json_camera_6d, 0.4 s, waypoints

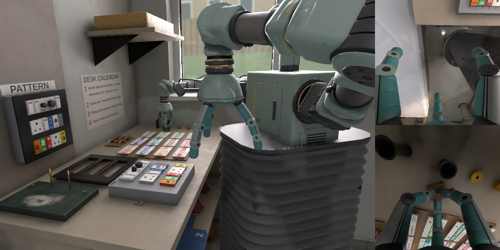R -132 8 1486, 3 97 24, 89 8 -44, 12, tips 0 -14 147, 12 7 147, -13 7 146. L 71 38 538, 3 97 24, -26 -23 94, 142, tips 0 82 147, 71 -41 147, -71 -41 147. Base. Camera 398, -3 -97 -24
{"right": {"position": [-0.132, 0.008, 1.486], "rotation": [0.447, -0.232, 0.864, 0.894, 0.080, -0.441], "gripper": 0.012, "thumb": [0.000, -0.014, 0.147], "index": [0.012, 0.007, 0.147], "middle": [-0.013, 0.007, 0.146]}, "left": {"position": [0.071, 0.038, 0.538], "rotation": [-0.964, 0.092, -0.249, -0.263, -0.227, 0.938], "gripper": 0.142, "thumb": [0.000, 0.082, 0.147], "index": [0.071, -0.041, 0.147], "middle": [-0.071, -0.041, 0.147]}, "base": [0.000, 0.000, 0.000]}

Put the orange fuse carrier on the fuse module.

{"right": {"position": [-0.131, -0.041, 1.450], "rotation": [0.451, -0.231, 0.862, 0.892, 0.080, -0.445], "gripper": 0.000, "thumb": [0.000, -0.007, 0.144], "index": [0.003, 0.002, 0.142], "middle": [-0.006, 0.004, 0.143]}, "left": {"position": [0.071, 0.038, 0.537], "rotation": [-0.964, 0.093, -0.249, -0.264, -0.228, 0.937], "gripper": 0.142, "thumb": [0.000, 0.082, 0.147], "index": [0.071, -0.041, 0.147], "middle": [-0.071, -0.041, 0.147]}, "base": [0.000, 0.000, 0.000]}
